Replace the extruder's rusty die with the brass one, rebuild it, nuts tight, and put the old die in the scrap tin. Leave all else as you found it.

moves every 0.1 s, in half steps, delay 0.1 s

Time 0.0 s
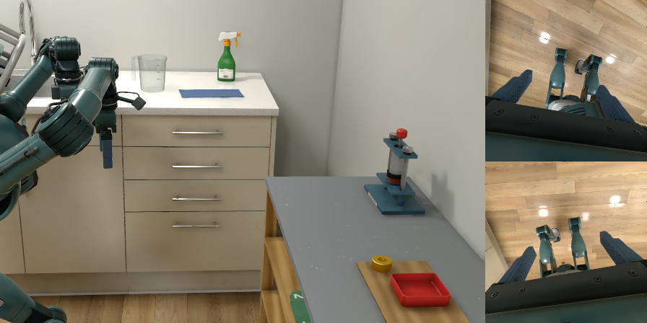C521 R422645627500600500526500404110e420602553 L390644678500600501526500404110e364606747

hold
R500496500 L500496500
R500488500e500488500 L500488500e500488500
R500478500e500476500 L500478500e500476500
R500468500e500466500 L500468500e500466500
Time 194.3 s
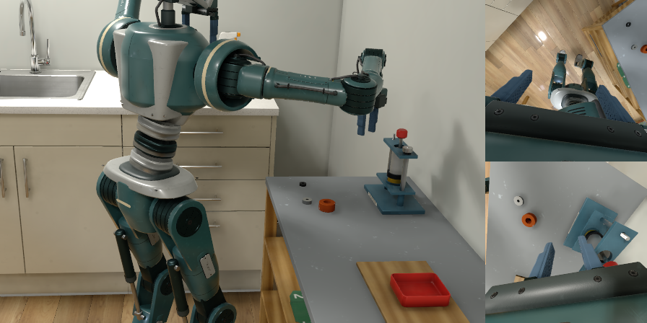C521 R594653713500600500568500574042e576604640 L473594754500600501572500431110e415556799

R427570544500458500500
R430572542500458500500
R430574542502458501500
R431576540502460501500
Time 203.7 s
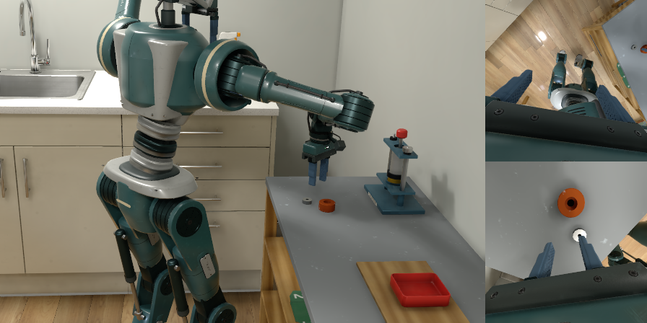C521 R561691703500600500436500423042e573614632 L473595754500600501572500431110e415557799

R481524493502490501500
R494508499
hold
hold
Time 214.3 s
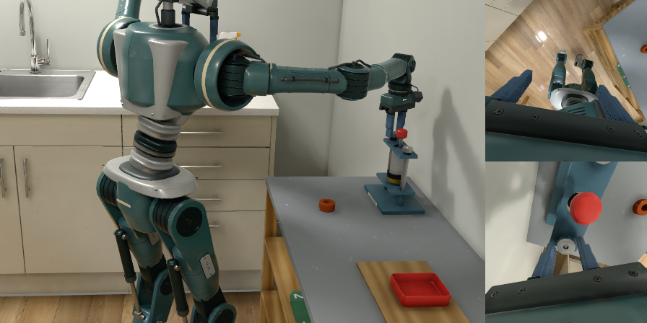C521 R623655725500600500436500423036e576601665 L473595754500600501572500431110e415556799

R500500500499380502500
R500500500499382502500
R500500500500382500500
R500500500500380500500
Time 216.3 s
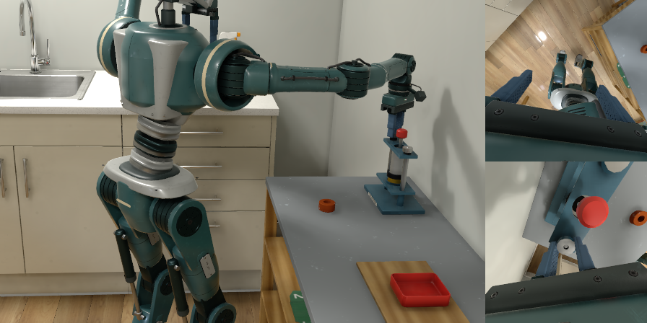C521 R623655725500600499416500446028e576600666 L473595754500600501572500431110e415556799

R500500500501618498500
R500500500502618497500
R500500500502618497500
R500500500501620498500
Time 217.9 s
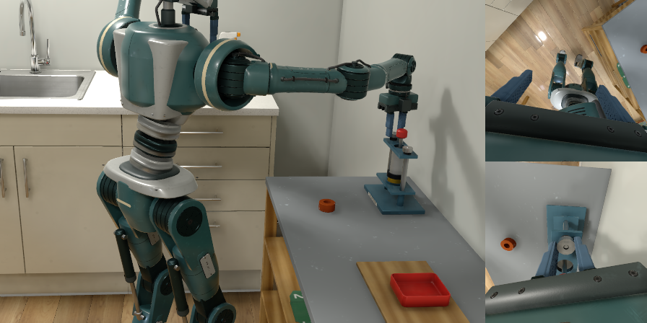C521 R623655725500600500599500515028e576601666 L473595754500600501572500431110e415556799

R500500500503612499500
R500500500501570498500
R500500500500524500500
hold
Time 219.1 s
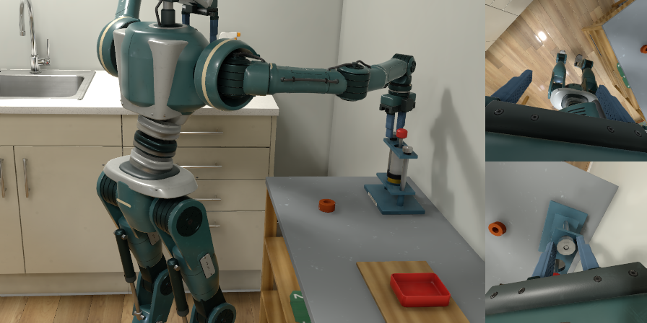C521 R623655725500600500564500577036e576601665 L473595754500600501572500431110e415556799

R500500500499380502500
R500500500500382500500
R500500500500382500500
R500500500500380500500
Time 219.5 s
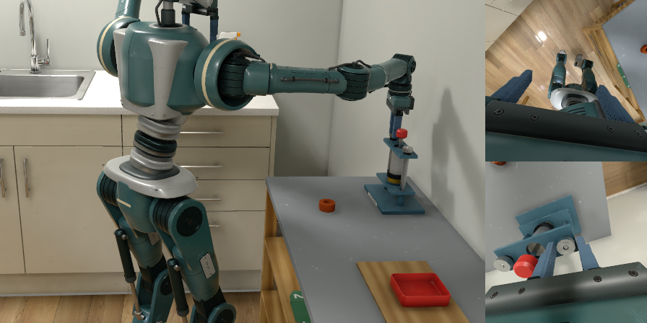C521 R623655725500600500480500598036e576601666 L473595754500600501572500431110e415556799

R500500500500380500500
R500500500497380501500
R500500500497380501500
R500500500499380502500
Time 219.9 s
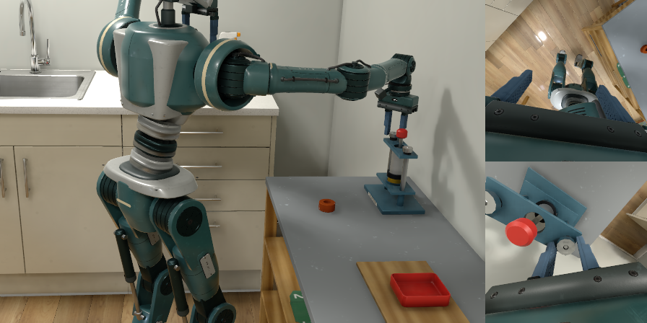C521 R623655725500600499411500545036e576601666 L473595754500600501572500431110e415556799

R500500500501382503500
R500500500500382500500
R500500500500380500500
R501500498499380502500
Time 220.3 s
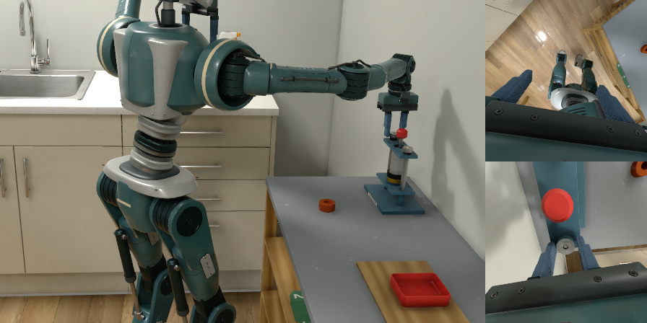C521 R623655725501600500409500459036e576601665 L473595754500600501572500431110e415556799

R500500500499380502500
R499500502499380502500
R500500500499380502500
R500500500499380502500
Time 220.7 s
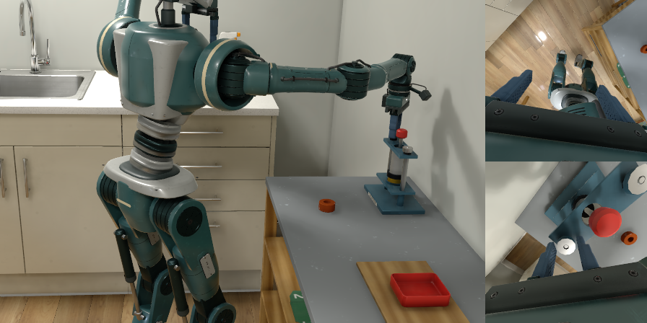C521 R623655725500600500476500403036e576601666 L473595754500600501572500431110e415556799

R500500500500382500500
R500500500500382500500
R500500500499388502500
R500500500499430502500
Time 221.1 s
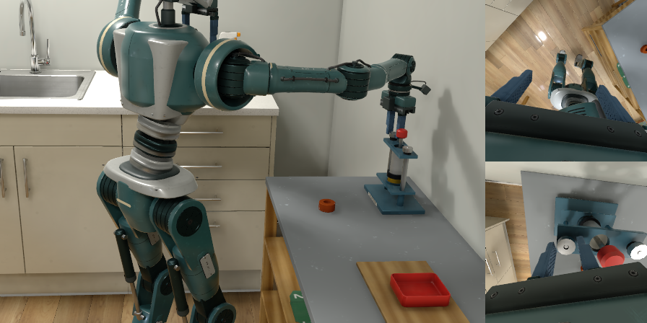C521 R623655725500600500559500419036e576600666 L473595754500600501572500431110e415556799

R500500500500474500500
hold
hold
R500500500500508500464
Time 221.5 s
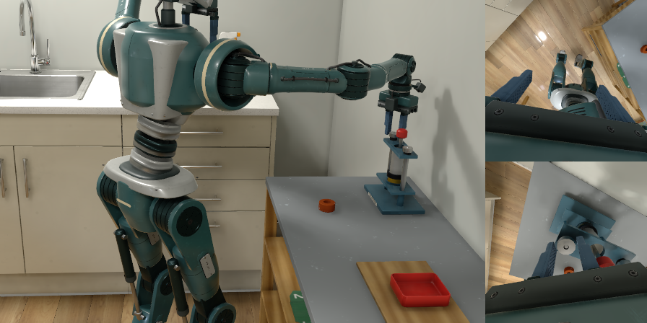C521 R623655725500600500568500426036e576600665 L473595754500600501572500431110e415556799

R500500500500520500500
R500500500500558500500
R500502500500596500500
R500502500501614498500e501492498
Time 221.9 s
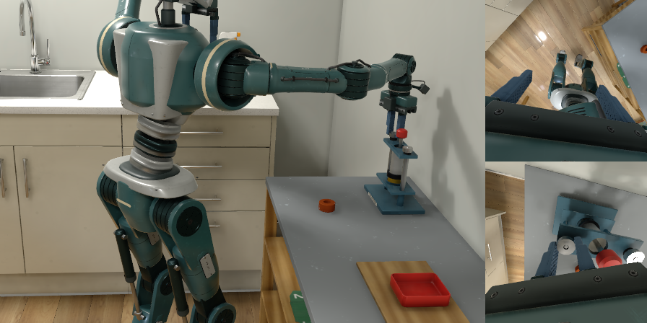C521 R623655725500600500532500405029e576601666 L473595754500600501572500431110e415556799

R500502500501618498500
R500502500500618500500
R500502500500618500500
R500502500501620498500
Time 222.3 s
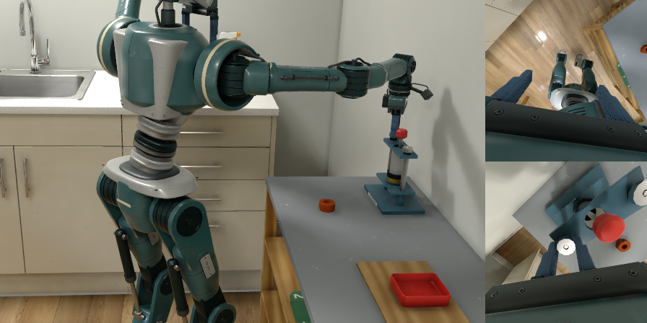C521 R623655725500600500447500415029e576600666 L473595754500600501572500431110e415556799

R500502500501620498500
R500502500501618498500
R500500500501618498500
R500500500501618498500
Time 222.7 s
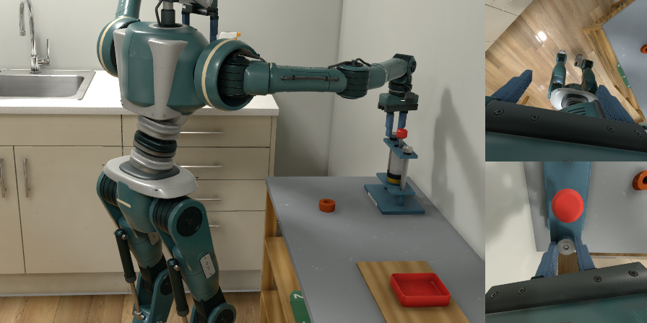C521 R623655725499600500401499488029e576600666 L473595754500600501572500431110e415556799

R500500500502618497500
R500500500500620496500
R500500500499620497500
R500500500499618497500
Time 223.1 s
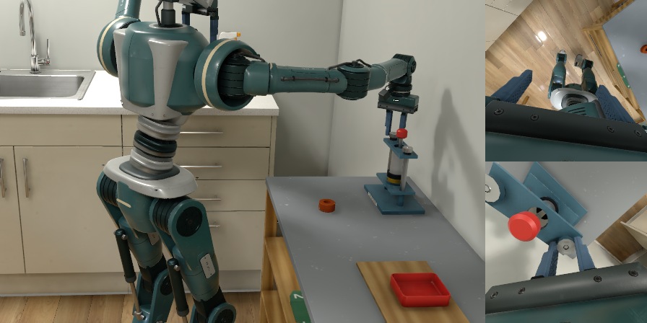C521 R623655725500600500428500570029e576600666 L473595754500600501572500431110e415556799

R500500500499618497500
R500500500501618498500
R500500500500618500500
R500500500500620500500
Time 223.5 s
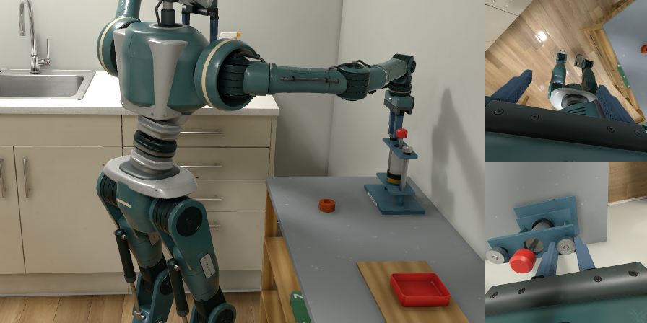C521 R623656725500600500508500600029e576601666 L473595754500600501572500431110e415556799

R500500500501620498500
R500502500501618498500
R500500500501618498500
R500500500501618498500
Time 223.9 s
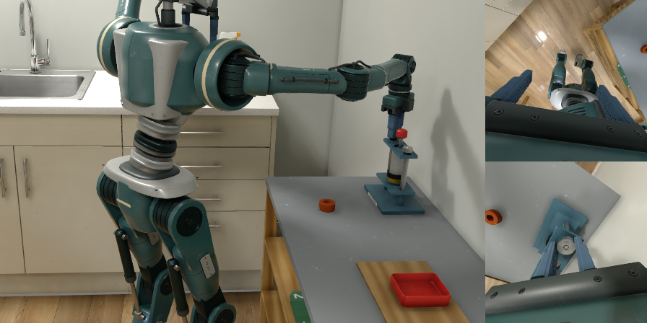C521 R623656725500600500583500556029e576601666 L473595754500600501572500431110e415556799

R500500500501618498500
R500500500501620498500
R500500500501612498500
R500500500501570498500
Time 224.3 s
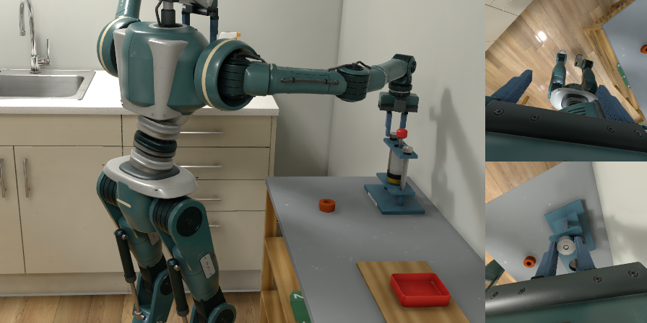C521 R623656725499600500596501473029e576602666 L473595754500600501572500431110e415556799

hold
hold
hold
R500500500498450499510
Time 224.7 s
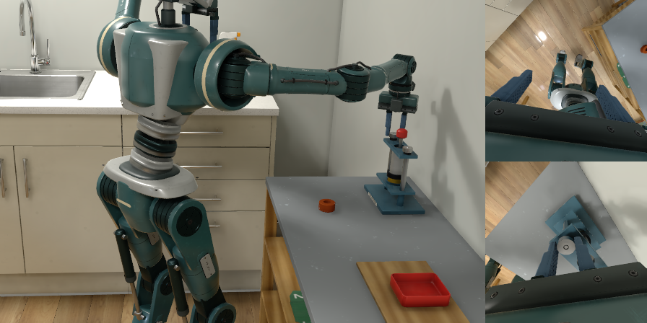C521 R623656725499600500593501463029e576602666 L473595754500600501572500431110e415556799

R500500500498400499507
R500500500500382500500
R500500500500382500500e503492499
R500500500500382500500
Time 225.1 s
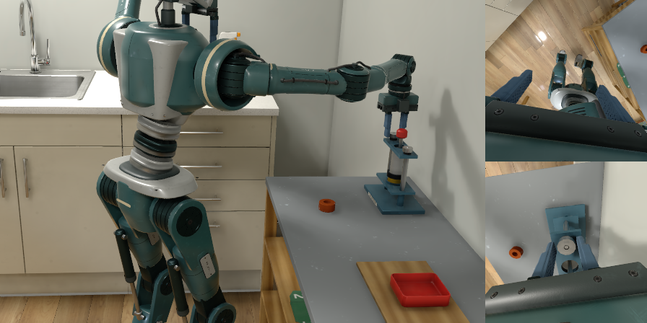C521 R623656725500600500591500541036e576601666 L473595754500600501572500431110e415556799

R502500501500380500500
R500500500499380502500
R500500500499380502500
R500500500500380500500
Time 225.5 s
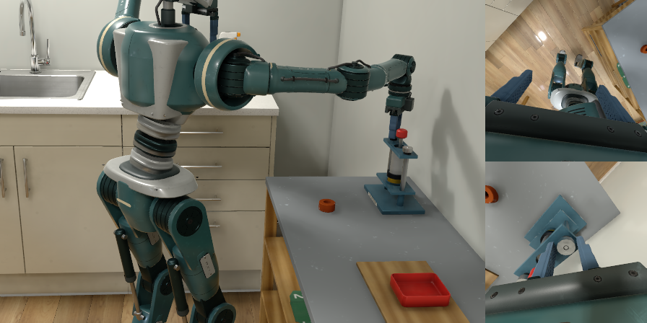C521 R623656725500600500524500597036e576601666 L473595754500600501572500431110e415556799

R500500500500380500500
R500500500499382502500
R500500500499382502500
R500500500500380500500
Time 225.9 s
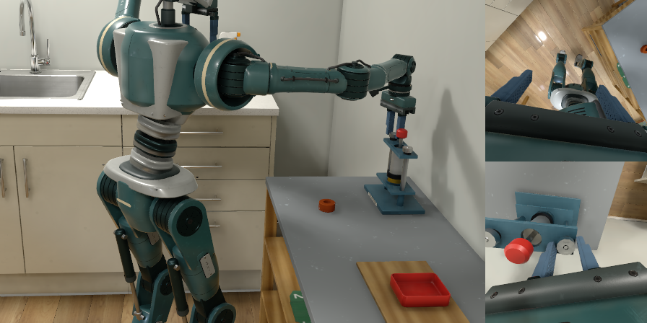C521 R623656725500600500440500580036e576601666 L473595754500600501572500431110e415556799

R500500500500380500500
R500500500499380502500
R500500500499380502500
R500500500500382500500
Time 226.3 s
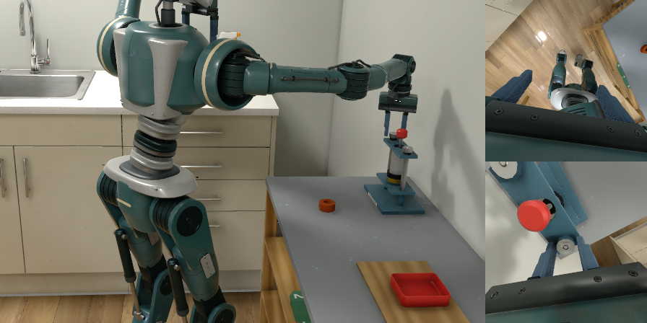C521 R623656725500600500400500502036e576601666 L473595754500600501572500431110e415556799

R500500500500382500500
R500500500499380502500
R500500500499380502500
R500500500499380502500
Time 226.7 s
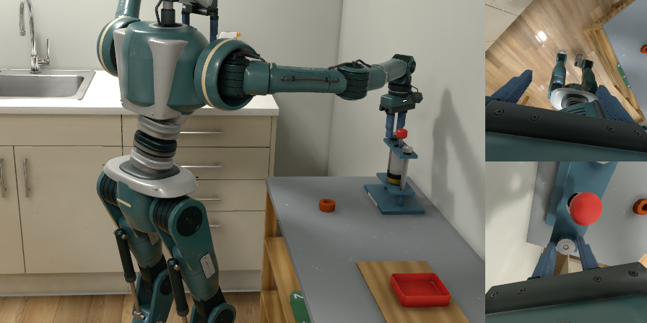C521 R623656725500600500436500423036e576601666 L473595754500600501572500431110e415556799

R500500500500380500500
R500500500500382500500
R501500498499382502500
R500500500497380501500
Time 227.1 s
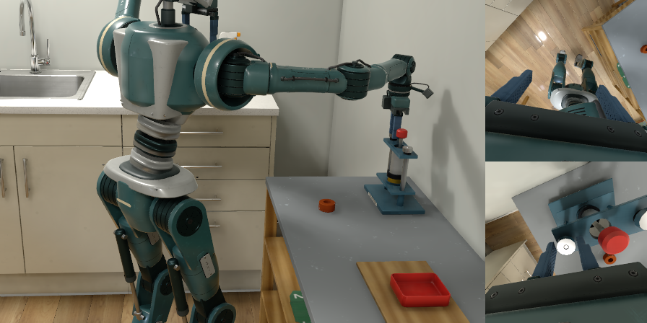C521 R623656725500600500519500402036e576600666 L473595754500600501572500431110e415556799

R499500502500388500500
R500500500500430500500
hold
R500500500500496500500
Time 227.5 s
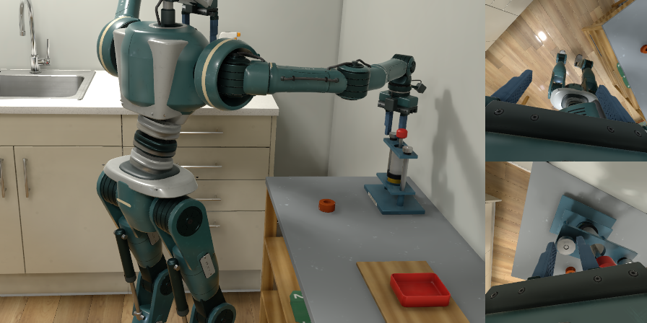C521 R623656725500600500567500426036e576600665 L473595754500600501572500431110e415556799

hold
hold
R500500500500506500464
R500500500500520500500
R500500500500558500500
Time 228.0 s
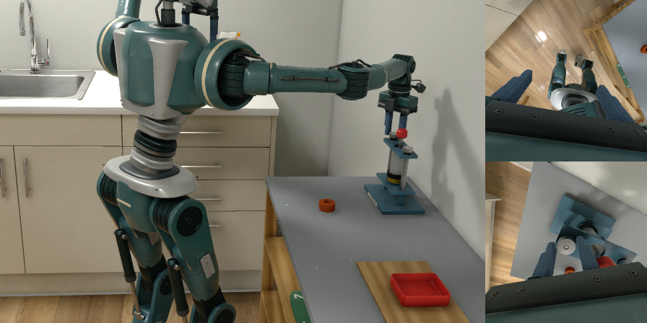C521 R623656725500600500564500423031e576600665 L473595754500600501572500431110e415556799

R500500500500596500500
R500500500500614500500
R500500500501618498500
R500500500501618498500
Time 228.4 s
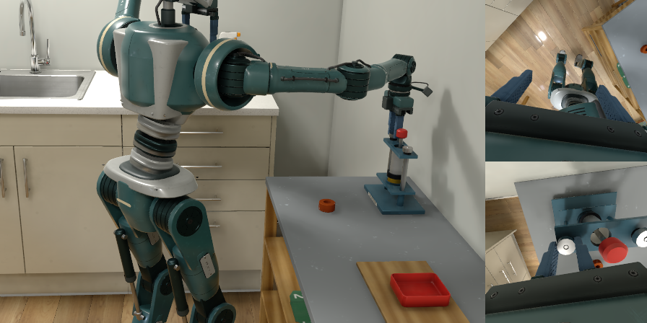C521 R623656725500600500499500400029e576601666 L473595754500600501572500431110e415556799

R500500500501618498500e502494501
R500500500501618498500
R500500500501618498500
R500500500501618498500
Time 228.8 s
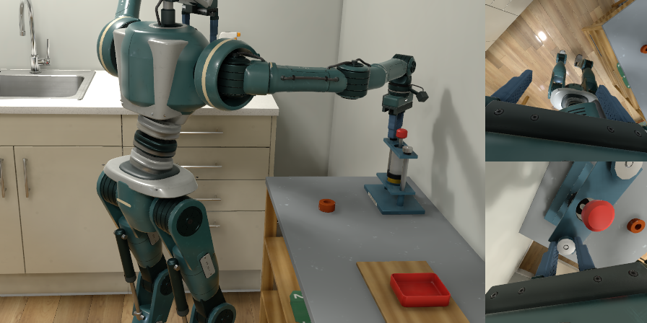C521 R623656725500600499422499437029e576600666 L473595754500600501572500431110e415556799

R500500500502620497500
R500500500502620497500
R500500500501618498500
R500500500499618497500
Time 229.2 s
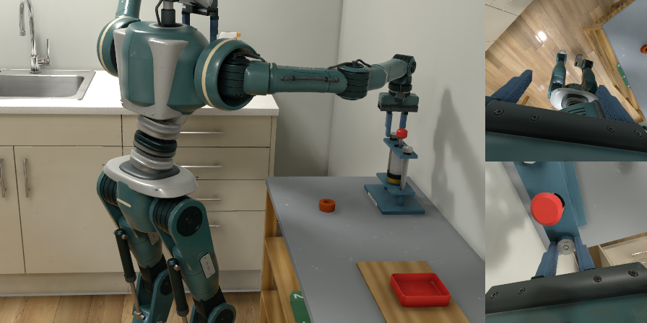C521 R623656725500600500402500521029e576601666 L473595754500600501572500431110e415556799

R500500500499618497500
R500500500499618497500
R500500500501618498500
R500500500501618498500
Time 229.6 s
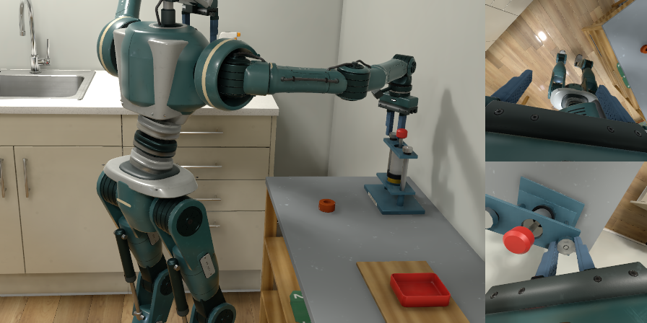C521 R623656725500600500455500589029e576601666 L473595754500600501572500431110e415556799

R500500500501618498500
R500500500500620500500
R500500500500620500500
R500500500501618498500
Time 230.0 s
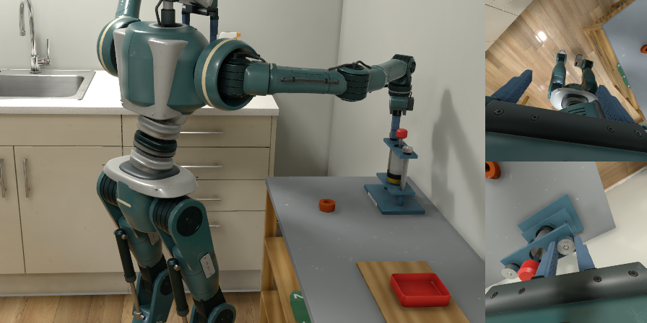C521 R623656725500600500541500591029e576602666 L473595754500600501572500431110e415556799

R500500500501618498500e501494498
R500500500501618498500
R500500500501618498500
R500500500501618498500
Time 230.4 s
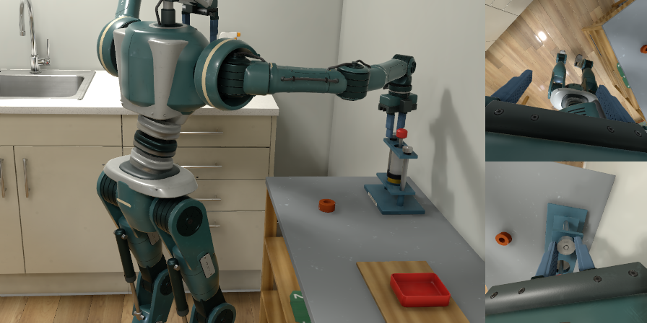C521 R623656725500600500596500526029e576601666 L473595754500600501572500431110e415556799

R500500500501610498500
R500500500499570497500
R500500500499526497500
hold
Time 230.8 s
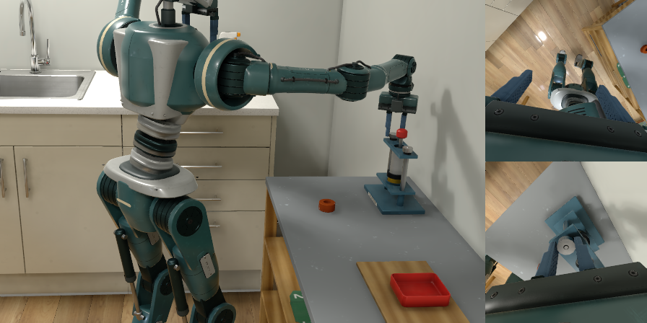C521 R623656725500600500593500463029e576601666 L473595754500600501572500431110e415556799

hold
R500500500500452500510
R500500500500404500507
R500500500498386499500
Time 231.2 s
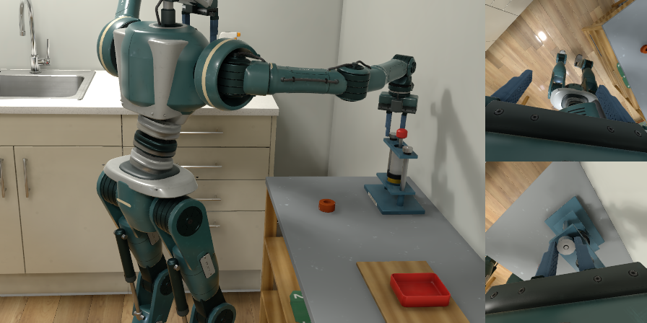C521 R623656725500600500599500487034e576601666 L473595754500600501572500431110e415556799

R500500500498384499500
R500500500499384502500
R500500500499386502500
R500500500500386500500
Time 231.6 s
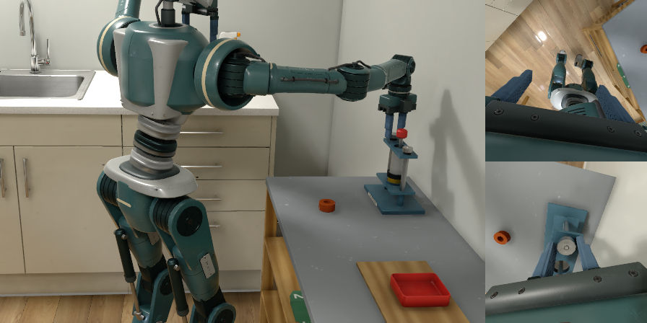C521 R623656725500600500575500567036e576601666 L473595754500600501572500431110e415556799

R500500500500384500500
R500500500499384502500
R502500501499384502500
R502500501500384500500
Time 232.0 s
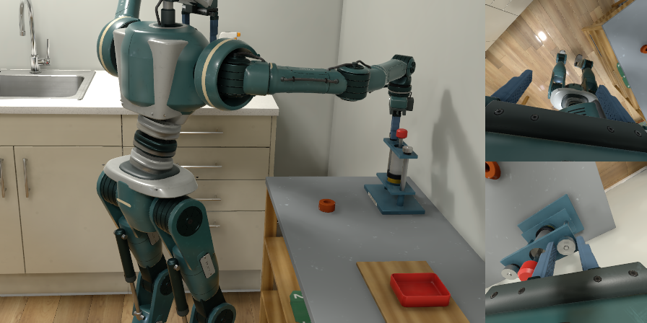C521 R623656725500600500498500600036e576601666 L473595754500600501572500431110e415556799

R500500500500386500500
R498500499499386502500
R500500500499384502500
R500500500500384500500
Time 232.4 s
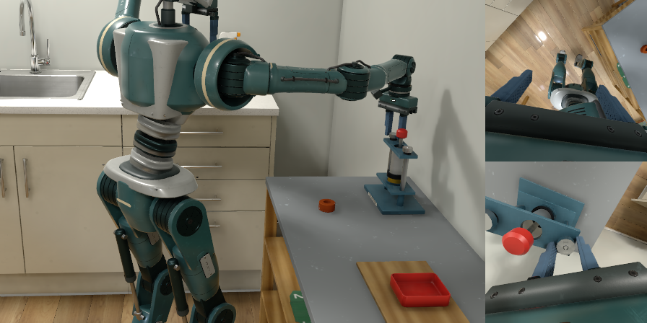C521 R623656725500600500422500563036e576601666 L473595754500600501572500431110e415556799

R500500500500392500500
R501500498500434500500
R500500500500476500500
hold
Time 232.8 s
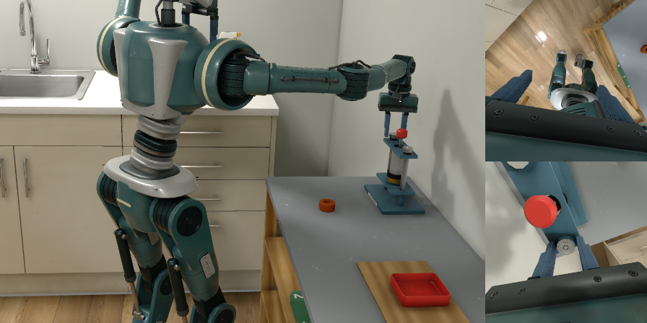C521 R623656725500600500400500506036e576601665 L473595754500600501572500431110e415556799

hold
R500500500500506500464
R500500500500520500500
R500500500500558500500
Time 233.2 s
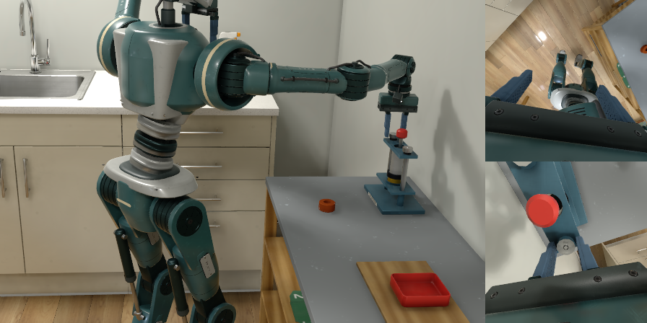C521 R623656725500600500400500509028e576601666 L473595754500600501572500431110e415556799

R500500500500594500500
R500500500501610498500
R500500500501614498500
R500500500501616498500
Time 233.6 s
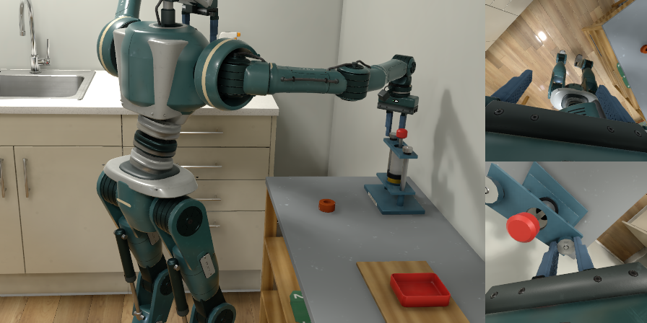C521 R623656725500600500429500570027e576601666 L473595754500600501572500431110e415556799

R500500500501616498500
R500500500501616498500e501494498
R500500500501616498500
R500500500501616498500
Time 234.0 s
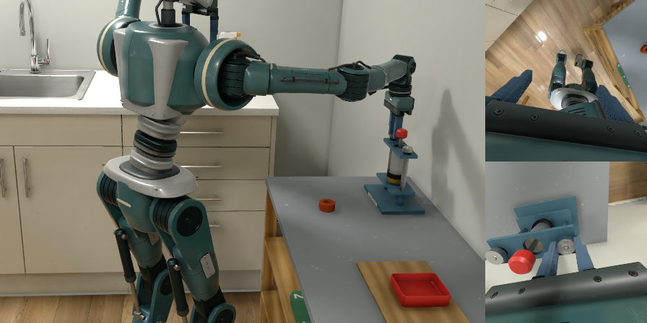C521 R623656725500600500508500600027e576601666 L473595754500600501572500431110e415556799

R500500500501616498500
R500500500501616498500
R500500500501610498500
R500500500501586498500
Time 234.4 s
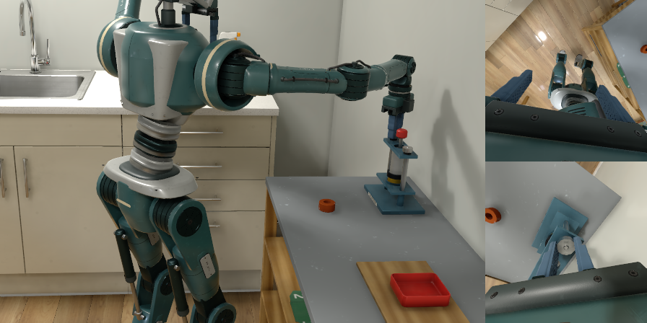C521 R623656725500600500581500559027e576601666 L473595754500600501572500431110e415556799

R500500500501560498500
R500500500500534500500
hold
hold
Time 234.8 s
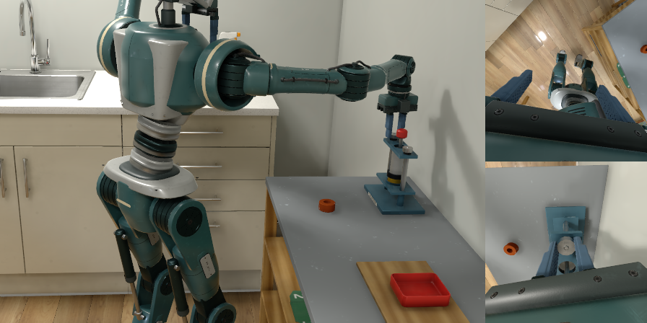C521 R623656725500600500596500528027e576601666 L473595754500600501572500431110e415556799

hold
hold
R500500500500504500535
hold
hold
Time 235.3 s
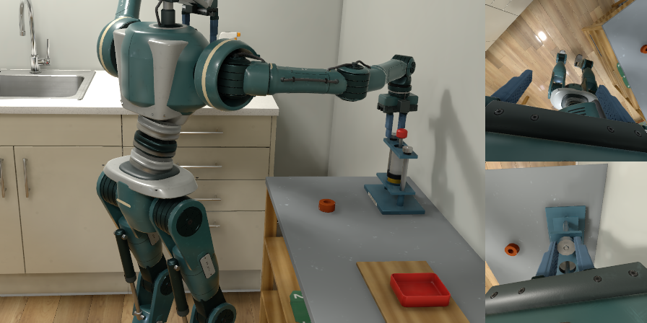C521 R623656725500600500596500527036e576601666 L473595754500600501572500431110e415556799

hold
hold
hold
R500492500
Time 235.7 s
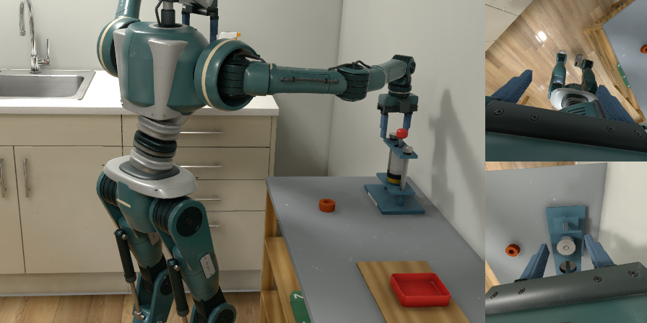C521 R623656725500600500597500526062e576601666 L473595754500600501572500431110e415556799

R500480500
R493466496
R483456490500498500500
R463466476500494500500
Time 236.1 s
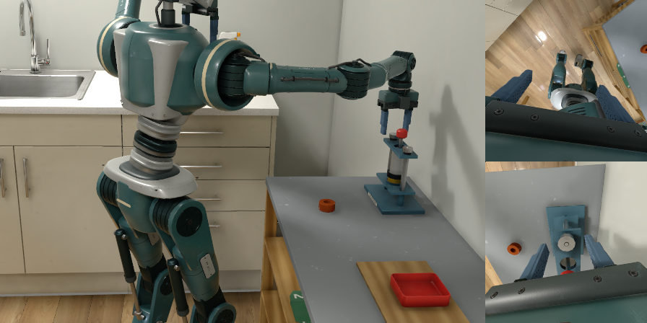C521 R622651724500600500596500526062e577599663 L473595754500600501572500431110e415556799

R439492458500490500500
R422520448502488501500
R418540446501488503500
R420552447499488502500
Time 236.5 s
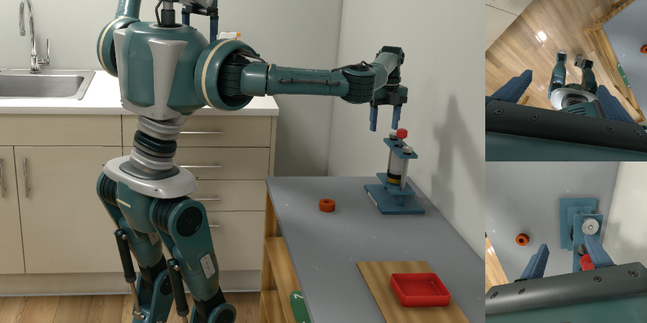C521 R608651715501600500594499533062e577600644 L473595754500600501572500431110e415556799

R420560450499486502500
R422564451501486503500
R427566451501486503500e483510443
R430568453499486502500e483506450
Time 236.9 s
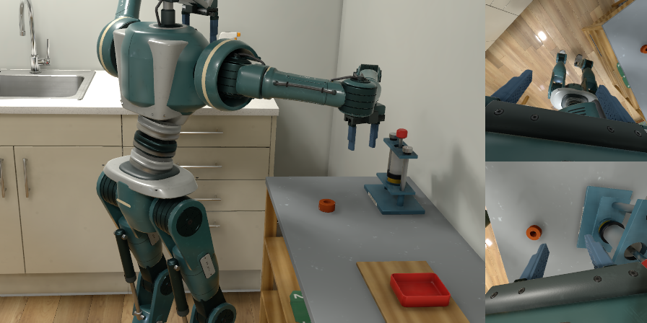C521 R592663704501600500591499543062e573604629 L473595754500600501572500431110e415556799

R432572457499486502500e484510457
R436576459499486502500e486512466
R440580459500488500500
R452574467500490500500
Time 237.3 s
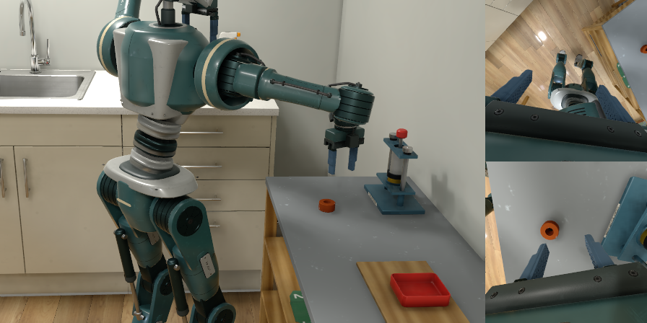C521 R577680695500600500586500552062e570606622 L473595754500600501572500431110e415556799

R468562479500492500500
R485542491
R495520497
hold
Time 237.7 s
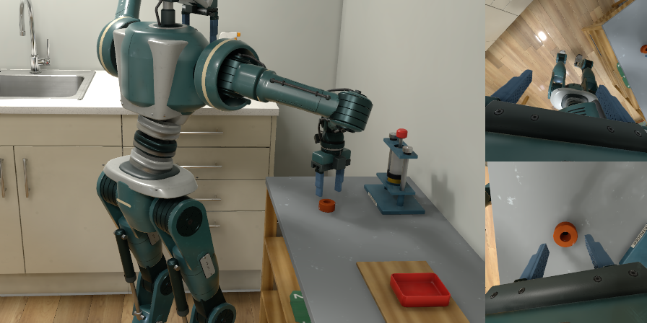C521 R571691691501600500583500555062e569608621 L473595754500600501572500431110e415556799

hold
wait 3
R500498500
R502498501
hold
